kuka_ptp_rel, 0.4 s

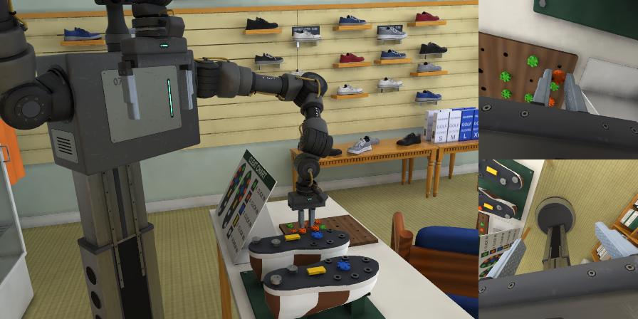R joints 161 14 -129 125 -36 47 -160, 365 -124 1356, 0 0 -100, 0 -100 0, 110. L joints 74 63 -118 114 -53 -23 98, 347 414 888, 0 0 -100, -61 -79 0, 21. Torso joints 890. Base. Camera 908 -529 1442, -64 72 -28, 76 65 -5

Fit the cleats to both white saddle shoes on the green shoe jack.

R: PTP_REL {A1 0.14, A2 0.01, A3 0.06, A4 -0.07, A5 -0.03, A6 0.21, A7 0.01}
L: PTP_REL {A1 11.58, A2 -2.92, A3 3.09, A4 2.63, A5 -11.54, A6 8.64, A7 7.65}
L: GRIP(0.0)
SET_torso({t1 -1.1})
